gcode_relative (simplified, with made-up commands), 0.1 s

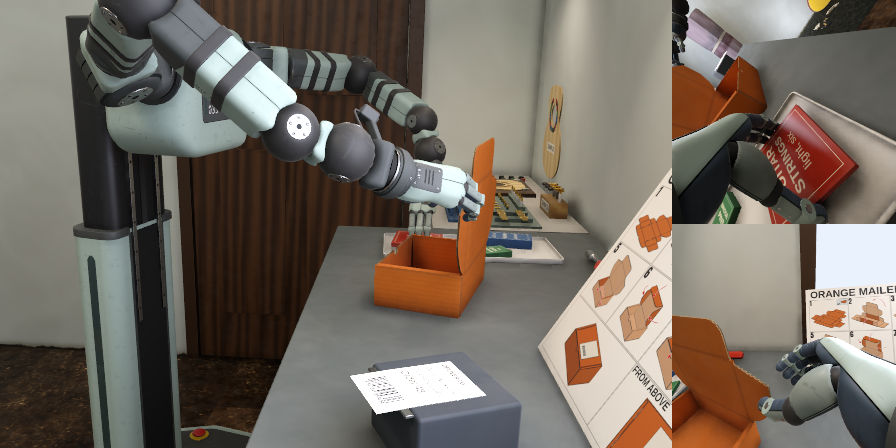R 588 -181 201, 3 82 -57, 100 1 8, 36, tips 12 15 104, 17 64 105, 3 64 105, -11 64 102. L 451 247 20, 1 0 -100, -12 99 0, 81, tips 13 15 100, 18 -95 100, 4 -98 100, -10 -95 99. Base. Camera 737 -1059 390, -33 91 -25, 94 34 1

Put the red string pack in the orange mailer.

T1 G91 G1 X-0.3 Y0.0 Z0.2
T2 G91 G1 X0.1 Y0.2 Z13.4
T2 M100 (index) 0.0 1.2 0.0
T2 M100 (ring) 0.0 0.4 1.1
